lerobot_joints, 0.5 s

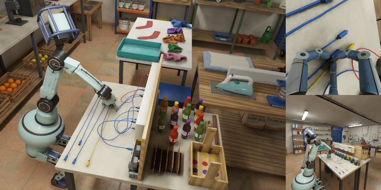R joints -1 -1 116 41 57 -53, 403 150 9, 1 56 -83, 87 40 29, 20, tips 0 -18 132, 15 9 133, -16 9 132. Torso joints 30. Base. Camera 792 -1214 1165, -9 79 -60, 98 17 8
{"j1.pos": -1.5, "j2.pos": -0.7, "j3.pos": 115.8, "j4.pos": 41.4, "j5.pos": 57.0, "j6.pos": -52.9, "grip.pos": 14, "thumb_x.pos": 0.0, "thumb_y.pos": -18.2, "thumb_z.pos": 132.4, "index_x.pos": 15.3, "index_y.pos": 9.1, "index_z.pos": 132.9, "middle_x.pos": -15.9, "middle_y.pos": 9.0, "middle_z.pos": 132.2, "t1.pos": 29.7, "forward.pos": 0.0, "left.pos": 0.0, "turn_left.pos": 0.0}

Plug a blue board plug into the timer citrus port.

{"j1.pos": -1.4, "j2.pos": -0.5, "j3.pos": 116.0, "j4.pos": 41.6, "j5.pos": 56.6, "j6.pos": -53.3, "grip.pos": 7, "thumb_x.pos": 0.0, "thumb_y.pos": -13.7, "thumb_z.pos": 133.0, "index_x.pos": 10.3, "index_y.pos": 6.1, "index_z.pos": 132.9, "middle_x.pos": -11.1, "middle_y.pos": 6.4, "middle_z.pos": 132.3, "t1.pos": 29.5, "forward.pos": 0.0, "left.pos": 0.0, "turn_left.pos": 0.0}
